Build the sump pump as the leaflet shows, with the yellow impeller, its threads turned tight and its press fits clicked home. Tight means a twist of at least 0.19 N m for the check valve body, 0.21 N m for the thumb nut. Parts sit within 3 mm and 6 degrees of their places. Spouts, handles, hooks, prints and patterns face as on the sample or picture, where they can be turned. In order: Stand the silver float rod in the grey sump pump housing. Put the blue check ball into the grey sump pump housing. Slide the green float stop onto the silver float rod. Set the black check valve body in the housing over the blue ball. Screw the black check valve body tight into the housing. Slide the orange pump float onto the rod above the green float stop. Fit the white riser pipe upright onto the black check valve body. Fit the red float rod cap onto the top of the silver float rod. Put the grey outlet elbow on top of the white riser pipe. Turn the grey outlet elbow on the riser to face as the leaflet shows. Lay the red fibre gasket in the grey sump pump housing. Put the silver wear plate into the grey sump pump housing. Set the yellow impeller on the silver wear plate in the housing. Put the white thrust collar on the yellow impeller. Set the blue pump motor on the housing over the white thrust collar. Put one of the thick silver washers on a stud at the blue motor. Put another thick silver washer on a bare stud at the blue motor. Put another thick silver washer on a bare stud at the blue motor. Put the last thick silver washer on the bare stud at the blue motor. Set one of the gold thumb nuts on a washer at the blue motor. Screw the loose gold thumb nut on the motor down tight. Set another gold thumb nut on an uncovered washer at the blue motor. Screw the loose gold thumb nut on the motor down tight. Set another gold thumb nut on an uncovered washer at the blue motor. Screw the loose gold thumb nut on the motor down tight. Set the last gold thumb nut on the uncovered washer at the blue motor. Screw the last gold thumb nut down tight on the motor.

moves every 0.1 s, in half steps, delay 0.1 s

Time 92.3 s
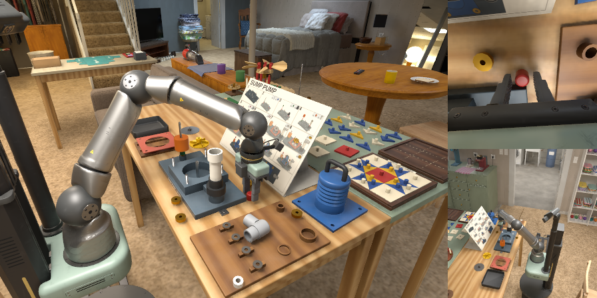C528 R516631428500600500549500413036e433554459

hold
R500500500500500500464
hold
hold
hold
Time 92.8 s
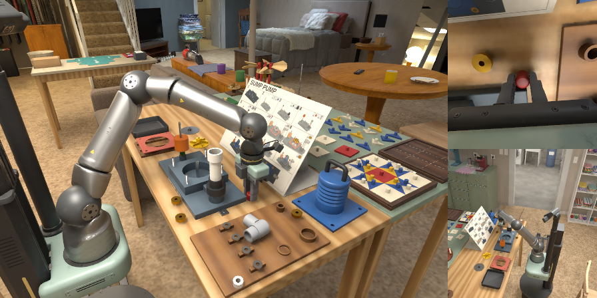C528 R516632428500600500549500413023e433554459

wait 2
R500476514500496500500
R499452530500488500500
R488440554500478500500e464478493
R476438573500468500500e450472493
R462436583500460500500e440470492
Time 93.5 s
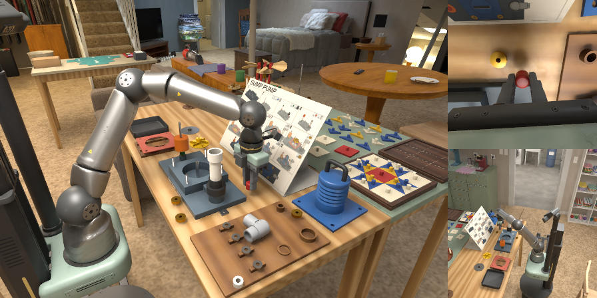C528 R515624435500600500557500418023e429551458

R454440583500456500500e438470486
R446442576500454500500e437468478
R440444574500452502500e439468472
R434446570500450502500e441470464
R430448568500450502500e443472456
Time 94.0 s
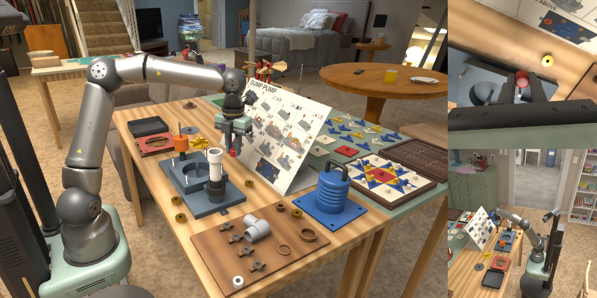C528 R502607457501600500586499449023e411543453

R424448564502450500500e448472446
R420450560502450502500e454472439
R416454554500452502500e464474427
R413456549500454500500e477478411
R403460541500460500500e501480384
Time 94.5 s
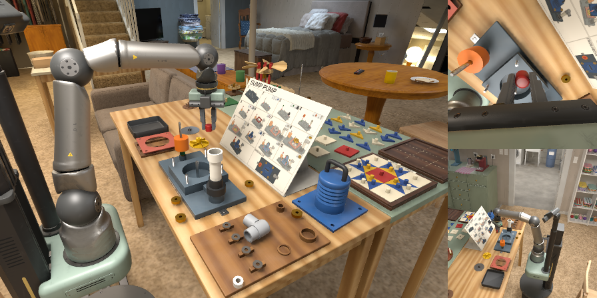C528 R481593474501600500600499494023e398535437

R403468531500464502500e534488371
R422486516500472502500e549500389
R444500502500484502500e538506423
R468504501500492502500
hold
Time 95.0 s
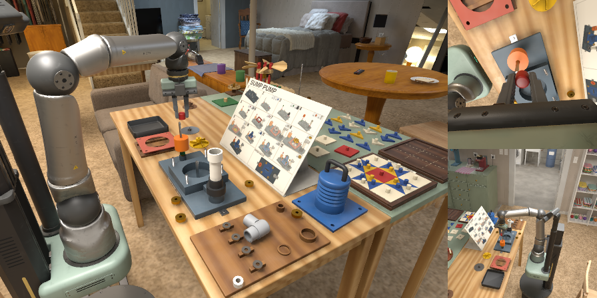C528 R459587481500600500597500524023e405533408

hold
hold
R500508500
R500518500
R500522500
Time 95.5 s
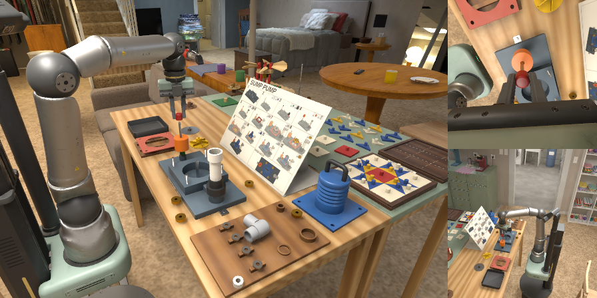C528 R457587481500600500597500525023e405533407

R500518500
R500510500
R500504500
hold
hold
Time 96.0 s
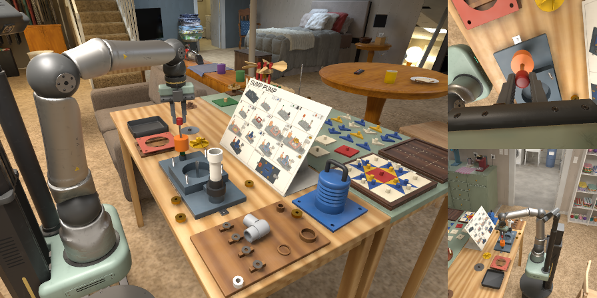C528 R457591481500600500597500525023e406533406

R500506500
R500514500
R500518500
R500522500
R500526500
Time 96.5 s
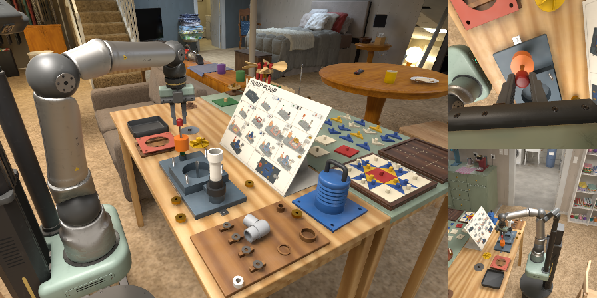C528 R457592481500600500597500525023e406533406

R500532500
R500534500
hold
hold
hold
R500512500
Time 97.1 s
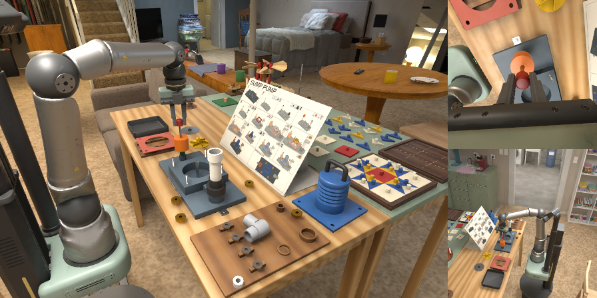C528 R457593481500600501597500525023e406533406

R500500500
R500496500
hold
hold
R500496500500500500511
hold
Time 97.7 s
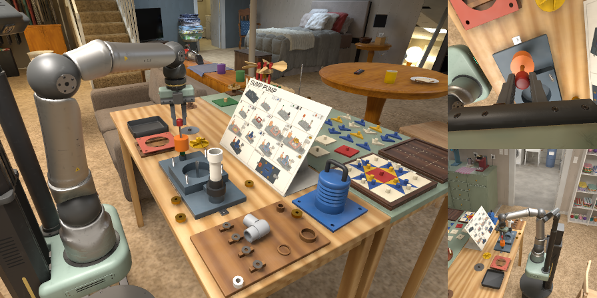C528 R457593481500600500597500525023e406533406

hold
hold
hold
hold
R502474496500502500540
R508448486498506500540e494500502
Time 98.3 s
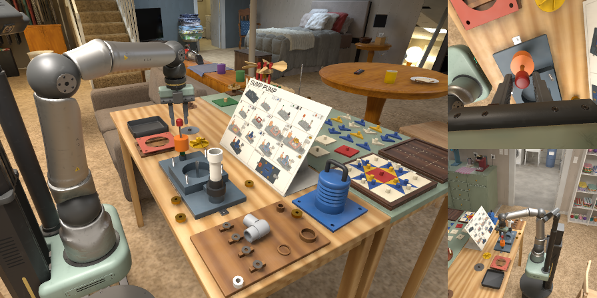C528 R457593481500600500597500525034e406533406

R525440461498512502540
R544446437496518502514
R556458418496524502500
R559472414494526502500
R561484410494528502500e496498500
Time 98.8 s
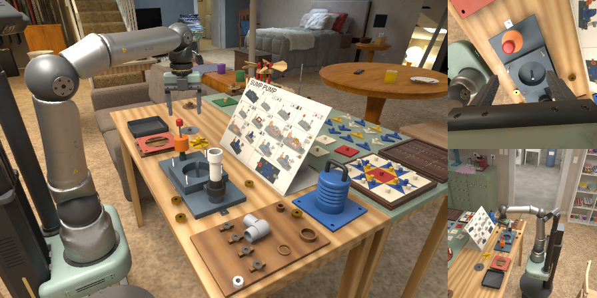C528 R466579468499600498599501512081e407534403

R561492412494528502500e494496512
R561498410494530502500e499498518
R563504410492530502500e512500512
R563508410492532502500e532506489
R563514410492532500500e547514467
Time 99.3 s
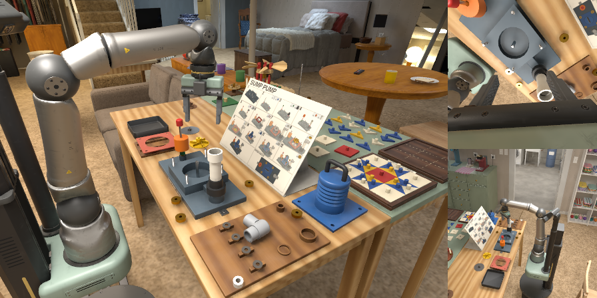C528 R483577443495600493599503484081e407534404

R561520410492532500500e549518459
R561526414490532500500e549520461
R561532414490532500500e549520463
R559538416492532498500e545522465
R554546418492530498500e543524467
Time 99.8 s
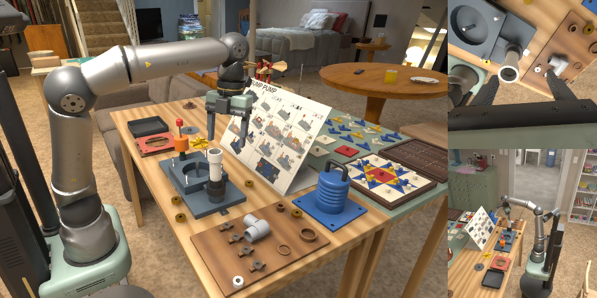C528 R500583419492599488589502454081e421538394

R552554424492528498500e543526469
R548564429492528498500e541526471
R544574435492526498500e539526473
R536586447492524498500e535524475
R527592461492522498500e529522479
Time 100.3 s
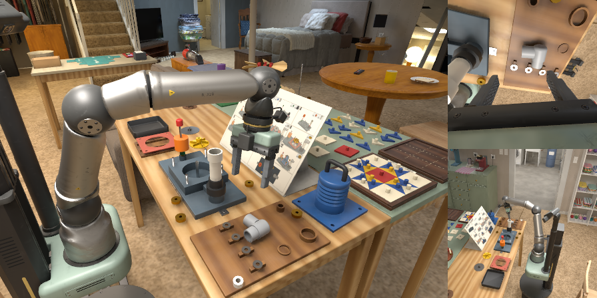C528 R514599398489598483573496431081e433546385

R517582476494516498500e520518485
R506566488496512498500e514512490
R502536496
R502510500
hold
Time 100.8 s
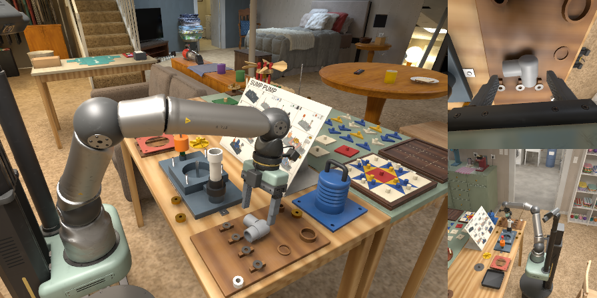C528 R518618392487597480562492422081e438550381

hold
R498500500
hold
R500506500
R500520498502500502500
R498530498504500502500
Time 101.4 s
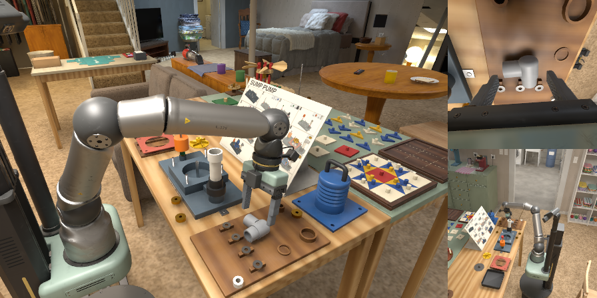C528 R518619392488597480562492422081e438550381

R498530498
R498528498
R498528498
R500520498
R500508500
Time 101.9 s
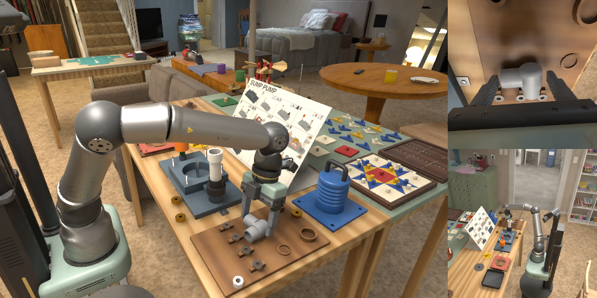C528 R517627391487597482562494422081e439551380

hold
hold
hold
R500500500500498500460
R500500500500498500460
R500500500500500500460
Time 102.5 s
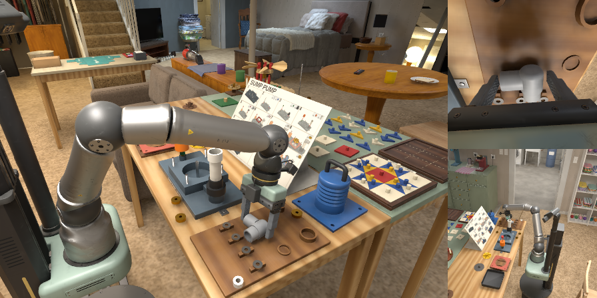C528 R517628391487597482563494422069e439552380

R500500500500500500490
R500500500500500500490
R500500500500500500490
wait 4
R500476502506498500500e492500492
R498450506516496496500e480494487
R492428514532490493500e459486481
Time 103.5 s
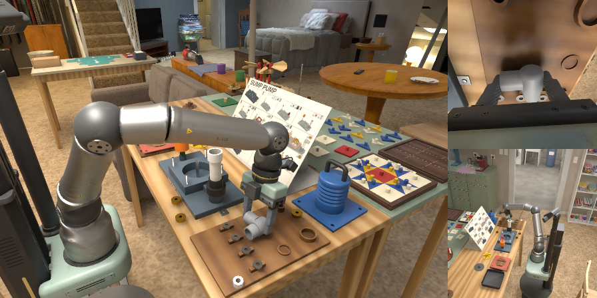C528 R517624391487598485564496423066e439552379

R487416524544484487500e447484472
R481414529551480483500e441488464
R477420533553480482500
R475426535555480480500
R473430537555482478500e442506448
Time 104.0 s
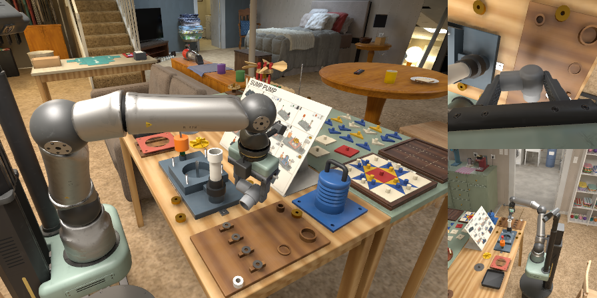C528 R513602399501596527576517438066e424548372

R469436539553482476500e442516442
R467438539551482473500e442524438
R465436541551484471500e440532434
R463436541551486467500e440542430
R457438545551488465500e440552426
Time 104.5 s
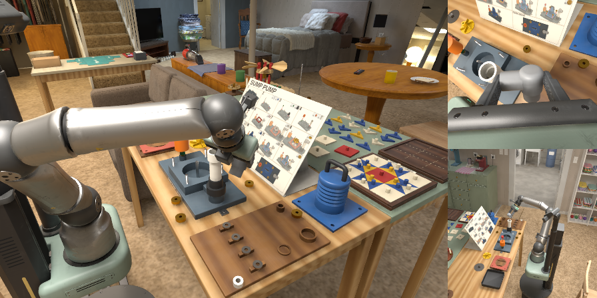C528 R504584410515571569590519461066e408552357

R451440547551490465500e444564424
R442450552549492465500e446574424
R438466554545494467500e452584427
R453496539533498475500e470580439
R475524519520498485500e489566456
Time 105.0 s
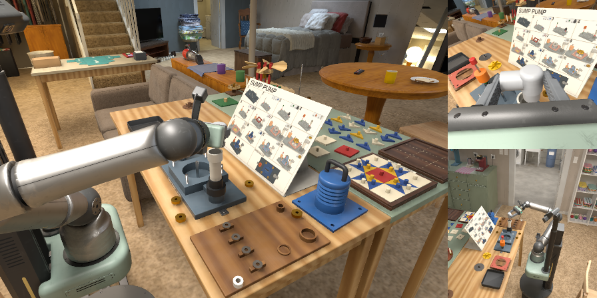C528 R489572423525529592596503473066e393569338

R492522508510498492500
hold
hold
R500502500
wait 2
R500508500
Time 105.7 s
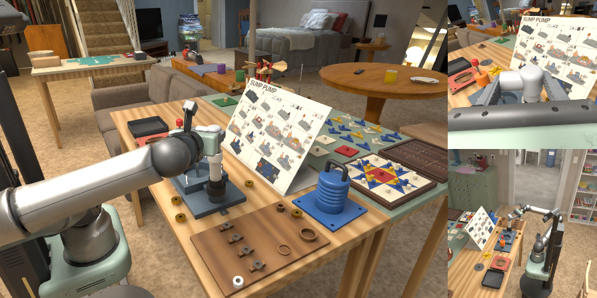C528 R488575424526521594596500473066e391578332

R500514500
R500514498
R500512498
R500510500
R500510500500500500500
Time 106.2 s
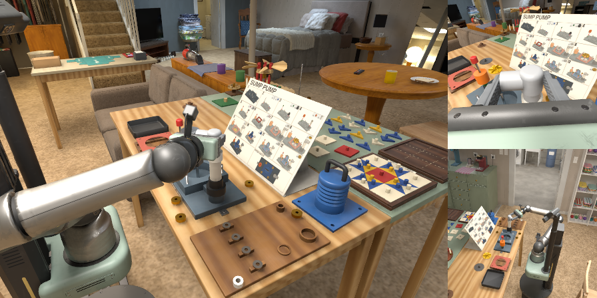C528 R487578424526521594596500473066e391580331

hold
R502512502
hold
hold
R502504502
R502498502496500502500
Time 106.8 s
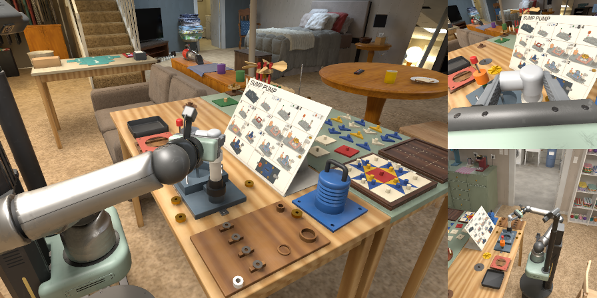C528 R487578424526520594596499473066e391580330

R502496502488500506500
R500498502480500507500
R500504502480500507500
R502508502488502504500
R502506504496500502500
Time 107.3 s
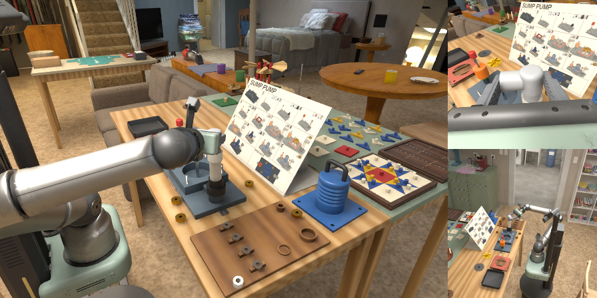C528 R488578425525533591596501473066e390571336

R502504506
hold
R502502504
R502502506
R502502506
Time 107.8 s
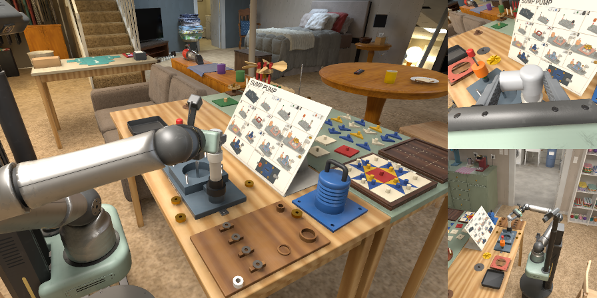C528 R488578426525535590596501473066e391570338

R500500502506500496500
R500500498512500494500
R498500496516500494500
R498502496516500494500
R498502496512500494500
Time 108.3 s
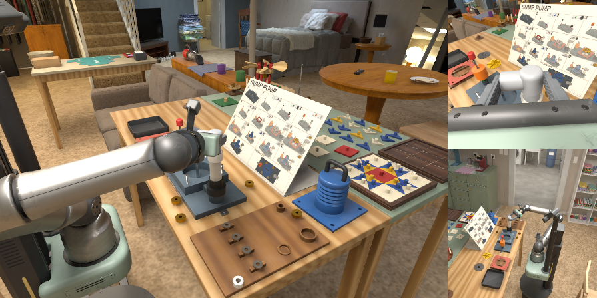C528 R488579425526528592596500473066e391574334

R498502496508500498500
hold
hold
hold
R500512500
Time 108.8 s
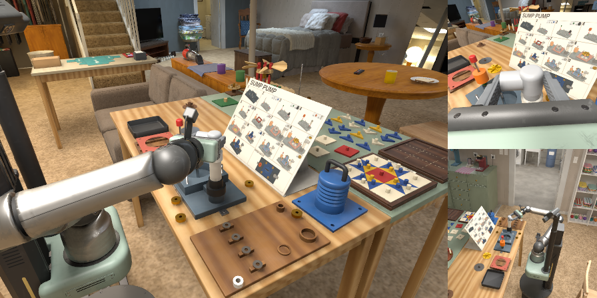C528 R488579425527521594596500473066e391579331

R500522500
R500518500e502516490
Re502510494
R500502500500500500500
hold
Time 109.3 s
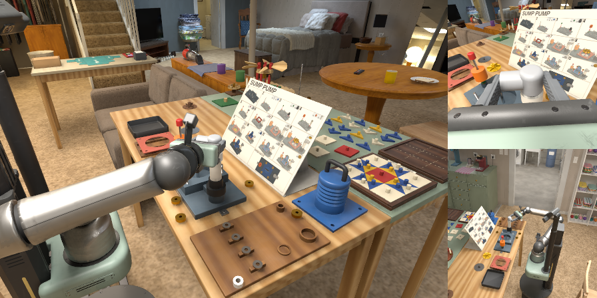C528 R488582424527521594596500473066e391582330

R500502500500500502511
hold
R500500500500500500500
hold
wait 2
R500496500
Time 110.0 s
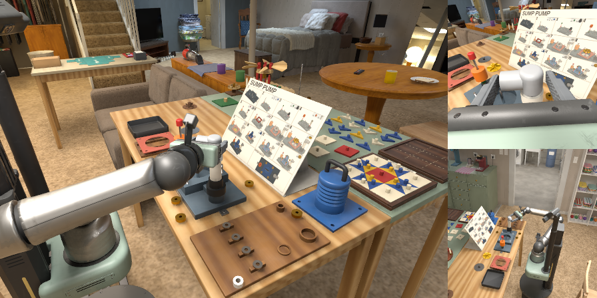C528 R487582424527521594596500473077e391582330

R500484500e500482500
R500468500e500464500
R500456500e500454500
R500450500e500452502
R500448500e500452504
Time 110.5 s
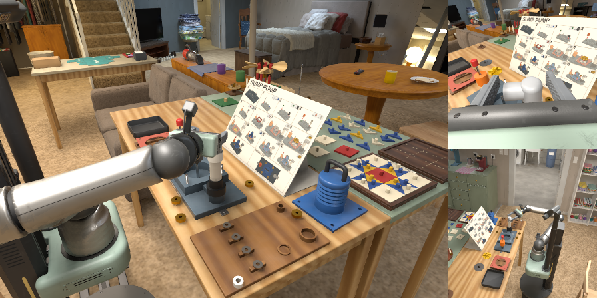C528 R487574425527521594596500473077e391575330

R500456500e500458502
R500460500e500460500
R500466500e500462498
R500478500e500470496
Re500488496
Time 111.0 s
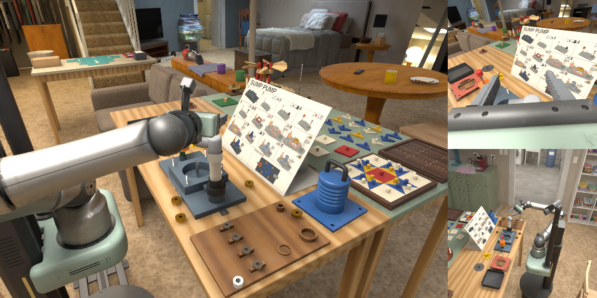C528 R487563425527521594596500473077e391563330

hold
hold
hold
hold
R502498500484500488500
R504500502467498475500
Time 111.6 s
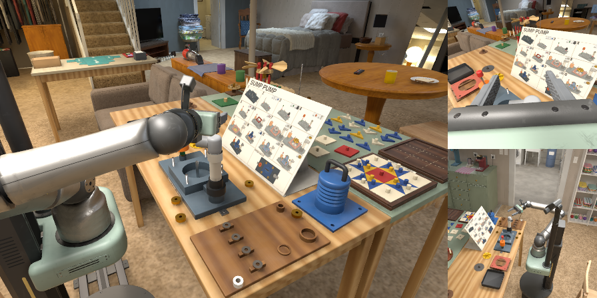C528 R487562424527521594596500473077e391562330

R504504504455494469500
R506510502451492467500
R506512502451488467500e499454534
R506514500451486469500e503458534
R506514500449484470500e503456536
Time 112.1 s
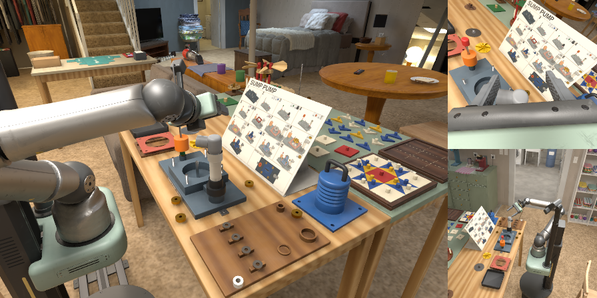C528 R489564425531548582592464486077e390548339

R504512500449480472500e503456538
R502512498449476474500
R502514498449476476500
R502512498451474481500
R502512496450472485500
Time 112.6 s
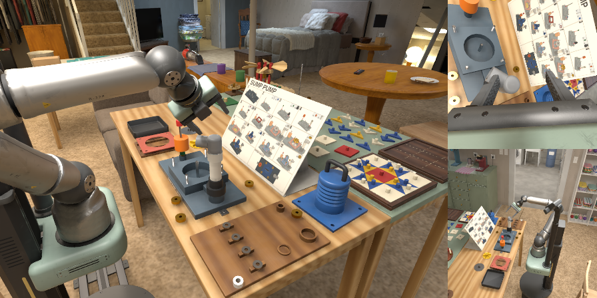C528 R490568425533574558578444527077e391537349

R502512494448470486500
R502510496448468488500
R502512496450466493500
R502512494450466495500
R502510494450464499500
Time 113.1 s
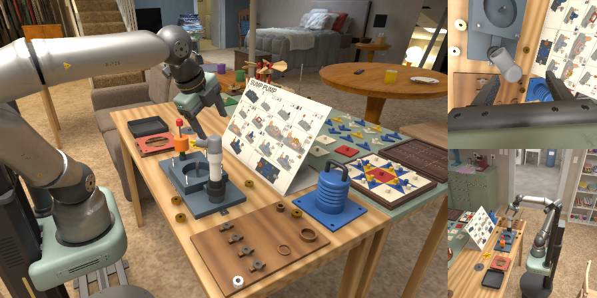C528 R490571423531591527556460572077e396528360

R500510496452464503500
R500512496458468505500
R500510494464472505500
R500504496478484503500
hold
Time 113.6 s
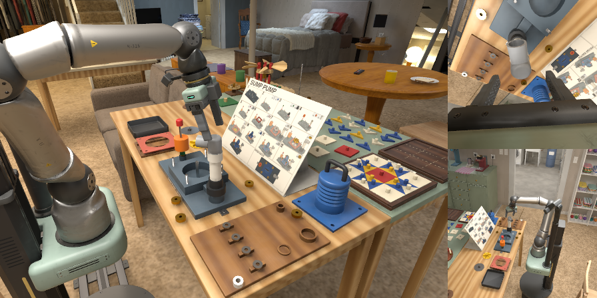C528 R491574422525597496529497596077e403522372

R500500500500500500500
hold
hold
hold
R498518500500500500475
R498532500
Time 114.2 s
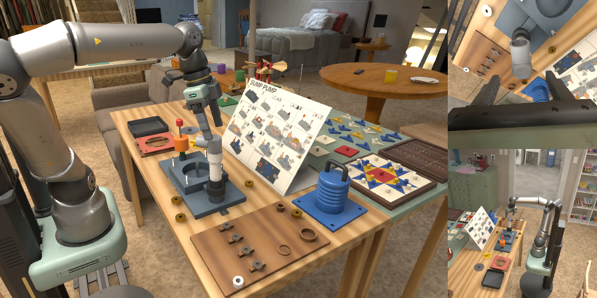C528 R491575422525597493527500596077e403522373

R500536500
R500534500
R500532500500502500500
R500528500
R500516502
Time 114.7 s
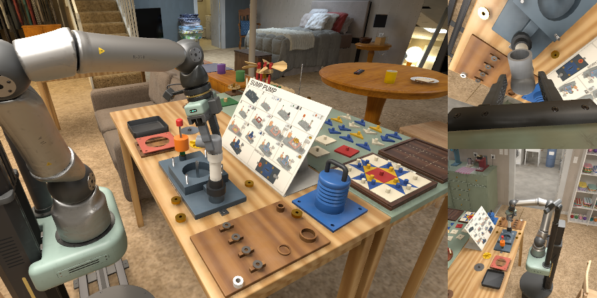C528 R491584422525597493528500596052e403522372

R500506500
hold
hold
R500498500500500500460
R500498500500500500460
R500500500500500500460
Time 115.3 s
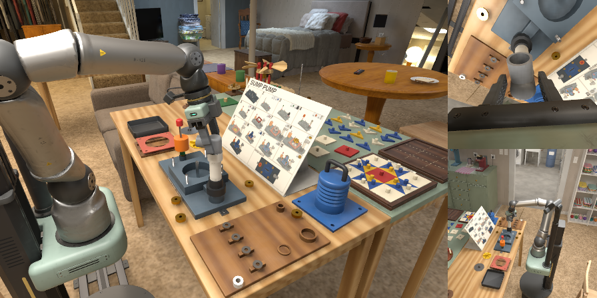C528 R490586422525597493528500596052e403522372

R500500500500500500490
R500500500500500500490
R500500500500500500490
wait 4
R500500500500476500500
R500500500500454500500
R500500500500444500500
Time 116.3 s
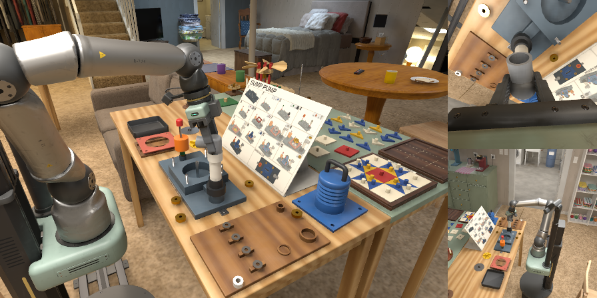C528 R490585422526597496515500599037e404523370

R500500502500438500500
R500500500500436500500
R500500500500436500500
R500500500500436500500
R500502498500436500500
